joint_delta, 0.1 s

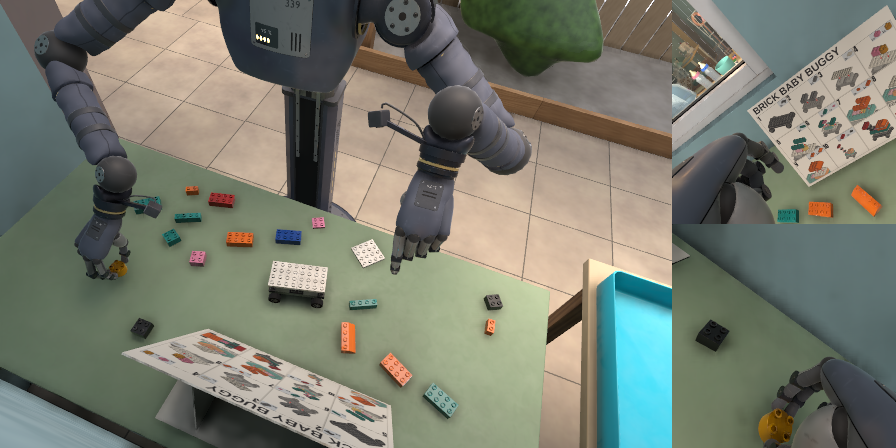R joints 38 50 -72 102 16 -62 77, 517 -249 57, 1 -1 -100, 98 -19 1, 26, tips 15 25 124, 24 65 125, 6 66 125, -10 40 61, -21 39 55. L joints 17 52 4 133 51 -100 31, 444 328 334, 0 0 -100, -100 0 0, 48, tips 15 -4 124, 15 -90 125, 6 -44 74, -10 -40 66, -21 -39 59. Torso joints 757. Base. Camera 831 290 883, -58 -11 -81, -29 96 8

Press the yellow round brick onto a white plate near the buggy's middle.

R510466490548490440499485t501509498i499495498m500497499r500500497l501501499 L499500500500500501500500t500500500m500500500r500500500l500500500 B500500500
